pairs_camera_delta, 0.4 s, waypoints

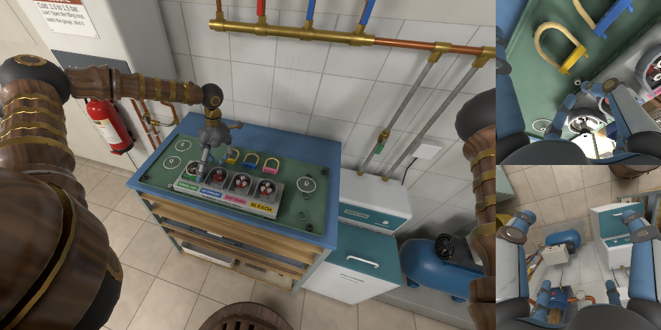R 821 180 435, 0 66 75, -25 -73 64, 195, tips 0 -110 179, 109 0 179, 0 109 179, -109 0 179. L -132 -23 884, -4 73 68, 94 26 -23, 21, tips 0 20 179, 146 0 157, 0 -20 179, -146 0 158. Base. Camera 706, 0 -66 -75

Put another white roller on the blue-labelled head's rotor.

R: position x=+0 y=+0 z=+0 middle middle_x=+0 middle_y=+0 middle_z=+0 | L: position x=+3 y=+22 z=+27 grip=-1 thumb thumb_x=+0 thumb_y=+0 thumb_z=+0 index index_x=+0 index_y=+0 index_z=+0 middle middle_x=+0 middle_y=+0 middle_z=+0 ring ring_x=+1 ring_y=+0 ring_z=+0 | base forward=+0 left=+0 turn_left=+0.0
